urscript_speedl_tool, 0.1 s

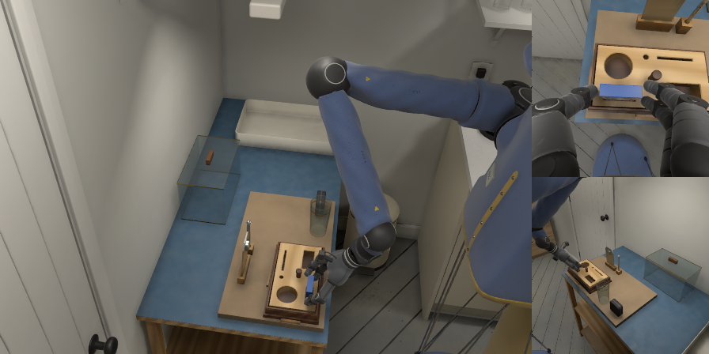R 160 1348 1042, -55 83 10, 16 -2 99, 75, tips 0 -50 176, 15 48 178, -15 48 178. Base. Camera 1463, 1 66 75, 100 -2 0

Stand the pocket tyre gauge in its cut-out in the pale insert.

speedl(in_tool([0.114, 0.036, -0.097, 0.04, -0.12, -0.08]), a=5)
rq_move(128)
set_thumb([0.000, 0.000, 0.000])
set_index([0.000, 0.000, 0.000])
set_middle([0.000, 0.000, 0.000])
set_base([0.000, 0.000, 0.00])
